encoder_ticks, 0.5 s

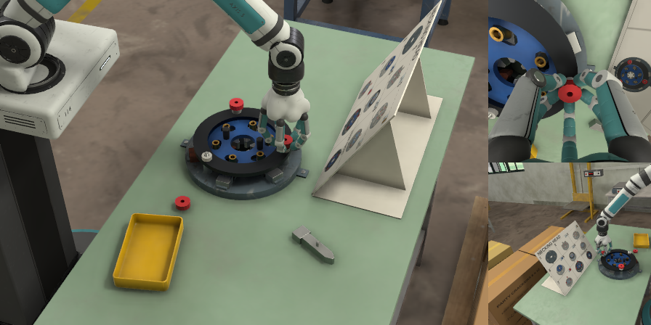R joints -14 38 100 0 42 66, 595 137 891, 0 0 -100, 63 -78 0, 28, tips 0 -22 147, 21 -6 147, 13 18 147, -13 17 147, -20 -6 147. Torso joints 698. Base. Camera 963 -1196 2108, -24 69 -68, 95 31 -2
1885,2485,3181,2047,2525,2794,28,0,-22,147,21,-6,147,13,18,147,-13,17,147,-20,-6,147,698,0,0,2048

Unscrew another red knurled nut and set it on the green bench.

1886,2483,3182,2050,2527,2113,13,0,-11,142,5,-2,138,3,4,138,-4,5,139,-6,-2,139,698,0,0,2048
